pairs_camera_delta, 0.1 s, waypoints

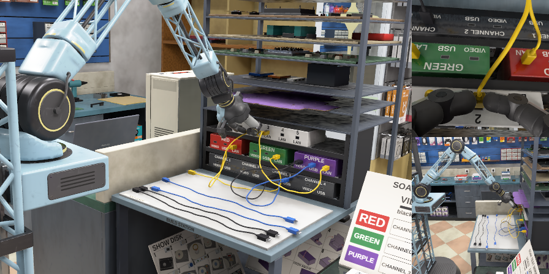R 147 -18 1764, 43 56 71, -77 -17 61, 7, tips 0 -17 159, 30 92 177, 0 13 161, -30 93 177. Base. Camera 579, 3 -97 -23

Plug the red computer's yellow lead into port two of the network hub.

position x=+2 y=+0 z=+2 rotation rx=+0.1 ry=-0.2 rz=+0.0 grip=-7 thumb thumb_x=+0 thumb_y=+13 thumb_z=-8 index index_x=+0 index_y=+1 index_z=+0 middle middle_x=+0 middle_y=-22 middle_z=-14 ring ring_x=+0 ring_y=+0 ring_z=+0 | base forward=+0 left=+0 turn_left=+0.0
